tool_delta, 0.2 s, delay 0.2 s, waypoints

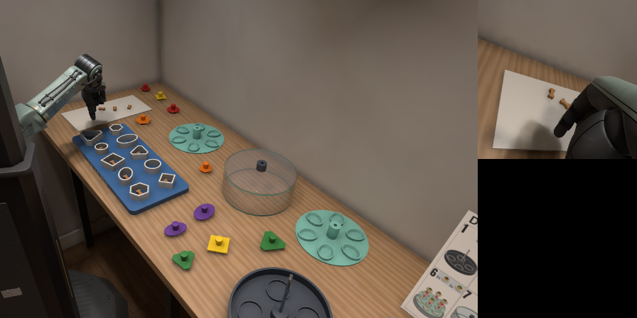R -498 729 1258, 0 100 0, -25 0 97, 24, tips 20 27 149, 19 87 150, 8 52 89, -13 48 79. Base. Camera 812, 6 58 81, 99 -10 0

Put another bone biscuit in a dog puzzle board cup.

R509552502498500497501t500500500i500499500m500499499r500500499 B500500500
